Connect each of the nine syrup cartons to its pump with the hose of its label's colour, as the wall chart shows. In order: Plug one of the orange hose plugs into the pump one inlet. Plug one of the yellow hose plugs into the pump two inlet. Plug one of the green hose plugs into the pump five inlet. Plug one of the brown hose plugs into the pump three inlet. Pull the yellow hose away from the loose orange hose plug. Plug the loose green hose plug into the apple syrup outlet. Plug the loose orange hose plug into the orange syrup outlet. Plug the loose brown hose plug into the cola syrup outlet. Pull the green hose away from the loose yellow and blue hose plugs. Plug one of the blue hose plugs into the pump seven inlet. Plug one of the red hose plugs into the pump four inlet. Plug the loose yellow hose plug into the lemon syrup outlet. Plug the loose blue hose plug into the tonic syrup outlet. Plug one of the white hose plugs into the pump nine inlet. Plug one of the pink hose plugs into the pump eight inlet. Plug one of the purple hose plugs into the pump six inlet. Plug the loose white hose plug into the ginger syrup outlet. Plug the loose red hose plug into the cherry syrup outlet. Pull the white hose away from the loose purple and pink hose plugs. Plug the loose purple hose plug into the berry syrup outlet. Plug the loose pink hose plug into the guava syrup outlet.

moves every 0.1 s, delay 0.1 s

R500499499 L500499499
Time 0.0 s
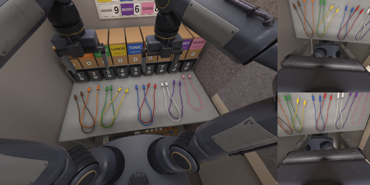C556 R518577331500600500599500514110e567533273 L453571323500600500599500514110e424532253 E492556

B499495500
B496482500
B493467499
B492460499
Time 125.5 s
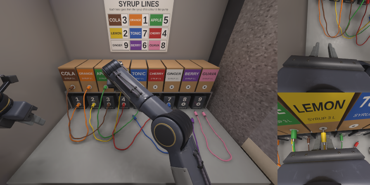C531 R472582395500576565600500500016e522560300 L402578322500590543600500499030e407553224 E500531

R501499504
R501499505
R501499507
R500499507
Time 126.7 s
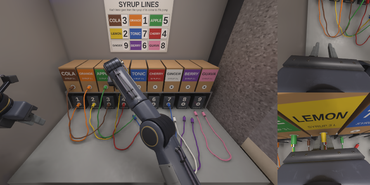C531 R471582400500578562600500500016e514571308 L402578323500590543600500499030e407553225 E500531

R501500501502500501500
hold
hold
hold
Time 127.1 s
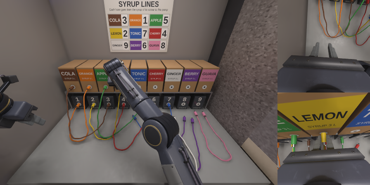C531 R471583399500578563600500500016e516568306 L402578323500590543600500499030e407553225 E500531

hold
R501499499500500500500
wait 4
R501499499500500500514
hold
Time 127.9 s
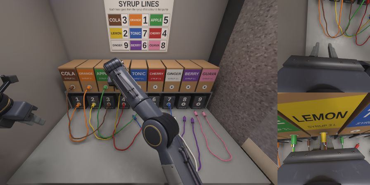C531 R471583399500578563600500500016e516568306 L402578322500590543600500499030e407553224 E500531

hold
hold
hold
hold
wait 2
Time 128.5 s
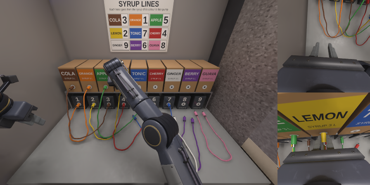C531 R471583399500578563600500500017e515569306 L402578322500590543600500499030e407553224 E500531

hold
hold
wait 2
R502495496502500500500
R503490492502499500500
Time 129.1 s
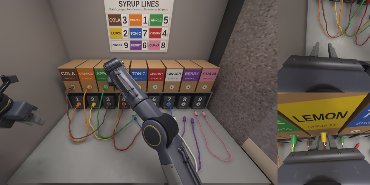C531 R471582399500578563600500500030e515569306 L402578322500590543600500499030e407553224 E500531

R506485486502497501500
R510487482501494501500
R517493481501489500500
R522502482501485500500
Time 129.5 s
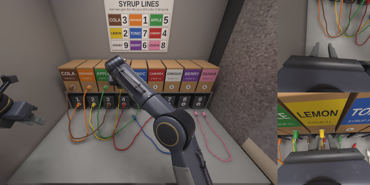C531 R474578393496576565600500506030e523560300 L402578322500590543600500499030e407553224 E500531

R526508483501483500500
R526511483501482500500
R524515484502481500500
R521519485502481501500
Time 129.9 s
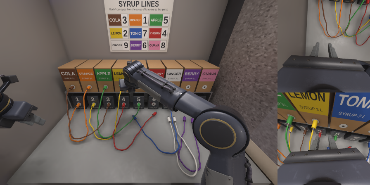C531 R484581387480574564595499531030e545549292 L402578322501590543600500499030e407553225 E500531

R518523487501482501500
R516525489501482501500
R514527489501481501500
R515528489501482501500
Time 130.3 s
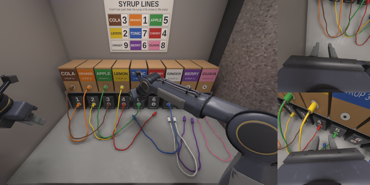C531 R491592382462572558583499555030e561547287 L402578323501590543600500499030e407553225 E500531

R516529489501481501500
R515528489502481501500
R514527489502482501500
R512525489501484501500
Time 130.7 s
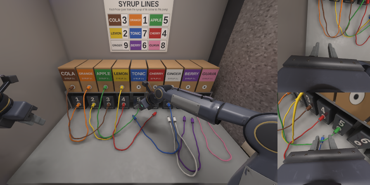C531 R497604378447571547565499576030e573550287 L402578322500590543600500499030e407553225 E500531

R510519492500487501500
R507512494500491500500
R503505497
hold
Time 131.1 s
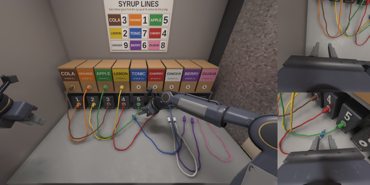C531 R501611375440570539553499585030e580555289 L402578322500590543600500499030e407553224 E500531

hold
hold
R501501499500504500496
R502502498500508500500
R503503497500512500500
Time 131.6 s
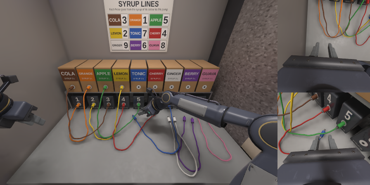C531 R501612375440570539554499584030e580555289 L402578322500590543600500499030e407553224 E500531

R504505497499516500500
R504506497499518500500
R504505497500519500500
R504505497500519500500
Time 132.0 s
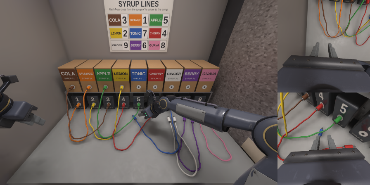C531 R502614374450571550570500571026e575550284 L402578322500590543600500499030e407553225 E500531

R504505497500518500500
R502507500500515500500
R500510504500511501500
R496514508499506501500
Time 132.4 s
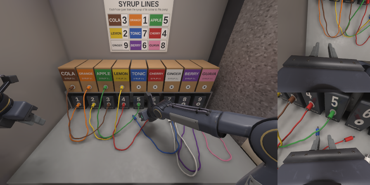C531 R503617374464570561586499551026e566545279 L402578323500590543600500499030e407553225 E500531

R492515510
R489509505
R487504497
R487500493
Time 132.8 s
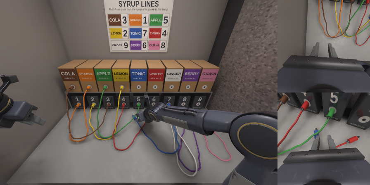C531 R501622377467571562589501546026e560546283 L402578322500590543600500499030e407553225 E500531

R488500493
R489501495
R492503499
R494507504
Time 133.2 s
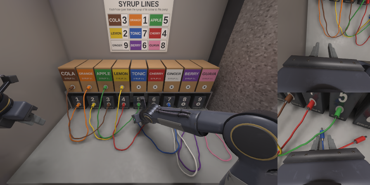C531 R495623375467571562589501546026e556545283 L402578322500590543600500499030e407553225 E500531

R495510508
R496510508
R497507506
R499503503
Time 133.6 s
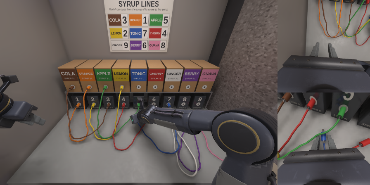C531 R492626377467571562588501547026e553546287 L402578322500590543600500499030e407553225 E500531

hold
hold
R500499499500500500474
hold
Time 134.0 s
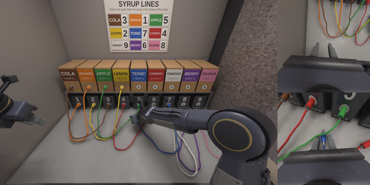C531 R492628379467571562588501547026e552547288 L402578323500590543600500499030e407553225 E500531

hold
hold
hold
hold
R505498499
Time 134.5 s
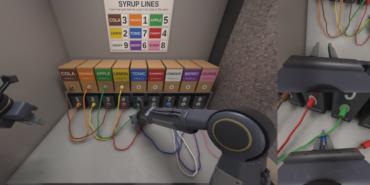C531 R492628379467571562588501547016e552547288 L402578322500590543600500499030e407553225 E500531

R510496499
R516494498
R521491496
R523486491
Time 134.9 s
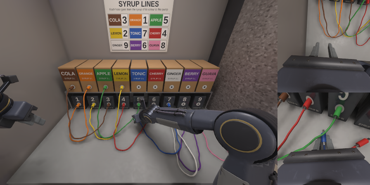C531 R496626379467571562589501547016e555547287 L402578322500590543600500499030e407553225 E500531

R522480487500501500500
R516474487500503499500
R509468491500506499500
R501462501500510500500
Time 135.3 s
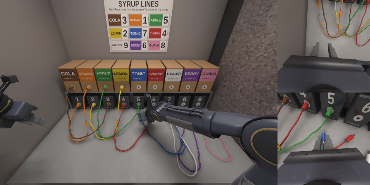C531 R504617374469571563590500544007e563544279 L402578322500590543600500499030e407553225 E500531

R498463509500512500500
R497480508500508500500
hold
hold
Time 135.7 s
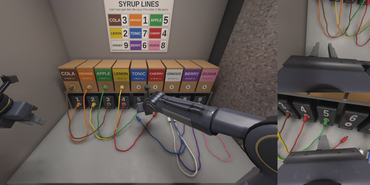C531 R503606377477571567595500532000e560543276 L402578323500590543600500499030e407553225 E500531

hold
R499506498499498500530
R498514497498494499500
R496525495497490498500
R495532494496488498500
